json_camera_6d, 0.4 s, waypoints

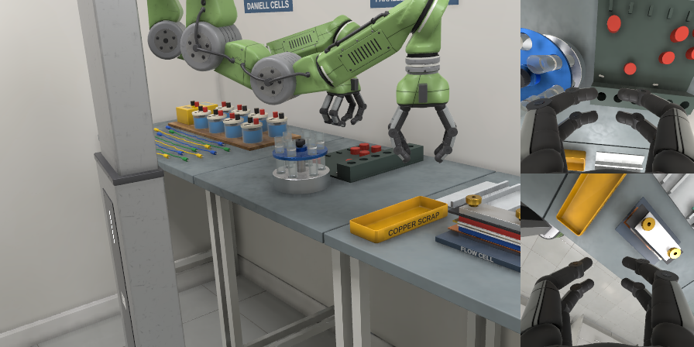R 302 -39 1101, 8 95 29, 97 0 -25, 42, tips 19 -28 146, 18 29 146, -18 29 147, -18 -29 147. L 232 -135 1648, 4 95 31, 78 -23 58, 25, tips 18 21 131, 18 -20 131, -18 -20 131, -18 20 131. Base. Camera 508, -8 -95 -29
{"right": {"position": [0.302, -0.039, 1.101], "rotation": [0.238, -0.297, 0.925, 0.968, -0.002, -0.249], "gripper": 0.042, "thumb": [0.019, -0.028, 0.146], "index": [0.018, 0.029, 0.146], "middle": [-0.018, 0.029, 0.147], "ring": [-0.018, -0.029, 0.147]}, "left": {"position": [0.232, -0.135, 1.648], "rotation": [-0.625, -0.219, 0.749, 0.780, -0.227, 0.584], "gripper": 0.025, "thumb": [0.018, 0.021, 0.131], "index": [0.018, -0.020, 0.131], "middle": [-0.018, -0.020, 0.131], "ring": [-0.018, 0.020, 0.131]}, "base": [0.000, 0.000, 0.000]}

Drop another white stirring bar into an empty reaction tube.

{"right": {"position": [0.302, -0.039, 1.101], "rotation": [0.238, -0.297, 0.925, 0.968, -0.001, -0.249], "gripper": 0.042, "thumb": [0.019, -0.028, 0.146], "index": [0.018, 0.030, 0.147], "middle": [-0.018, 0.030, 0.147], "ring": [-0.018, -0.029, 0.147]}, "left": {"position": [0.303, -0.118, 1.715], "rotation": [-0.588, -0.178, 0.789, 0.804, -0.236, 0.546], "gripper": 0.025, "thumb": [0.018, 0.020, 0.131], "index": [0.018, -0.020, 0.130], "middle": [-0.018, -0.021, 0.131], "ring": [-0.018, 0.021, 0.131]}, "base": [0.000, 0.000, 0.000]}
